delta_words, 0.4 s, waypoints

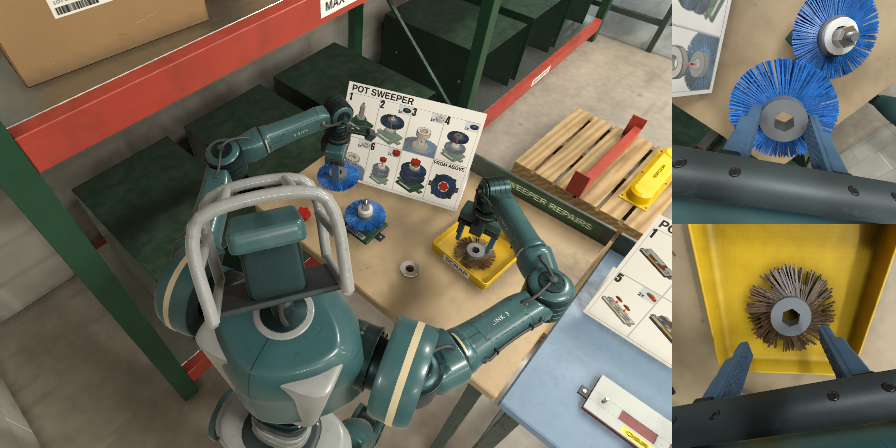R 361 996 736, -2 100 0, 83 1 -56, 74. L -8 900 918, -1 100 0, -23 0 -97, 48. Base. Camera 1064, -1 78 63, 100 2 0

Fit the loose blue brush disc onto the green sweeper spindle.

R left 102 near 26 ccw 7 L right 75 down 4 near 69 cw 16 close 10
